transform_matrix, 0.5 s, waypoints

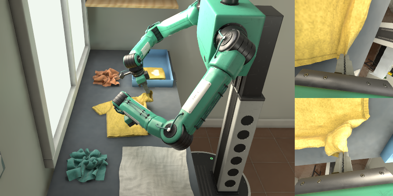R 388 -115 887, -42 -4 -91, 10 -100 0, 2. L 394 126 821, -59 -6 -80, -80 -9 60, 2. Base. Camera 460 1300 1782, -4 -83 -55, -100 3 3
right matrix: 0.903 0.099 -0.417 0.388 0.089 -0.995 -0.044 -0.115 -0.419 0.003 -0.908 0.887; gripper: 0.002
left matrix: 0.103 -0.798 -0.593 0.394 -0.995 -0.085 -0.058 0.126 -0.004 0.596 -0.803 0.821; gripper: 0.002
base: 0.000 0.000 0.000

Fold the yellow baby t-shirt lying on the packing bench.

right matrix: 0.856 0.098 -0.507 0.409 0.083 -0.995 -0.054 -0.114 -0.510 0.004 -0.860 0.879; gripper: 0.003
left matrix: 0.103 -0.752 -0.651 0.400 -0.995 -0.081 -0.064 0.126 -0.005 0.654 -0.756 0.821; gripper: 0.000
